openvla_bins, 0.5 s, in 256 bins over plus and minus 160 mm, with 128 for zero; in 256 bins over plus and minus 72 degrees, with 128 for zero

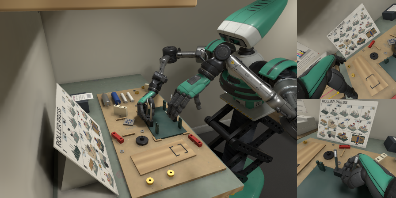R -1 95 1018, 18 98 -3, -93 16 -32, 12, tips 15 31 124, 24 59 125, 7 59 125, -11 43 56, -22 42 51. L 128 38 721, -1 88 48, 94 -16 31, 96, tips 15 12 123, 21 -106 124, 4 -106 125, -12 -107 122, -28 -104 102. Base. Camera 1415, 1 -88 -47

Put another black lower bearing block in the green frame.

128 128 128 128 128 128 53 127 110 133 130 138 131 129 139 132 128 128 128 128 128 128 128 128 128 128 128 128 255 128 128 128 128 128 128 128 128 128 128 128 128 128 128 128 128 128 128
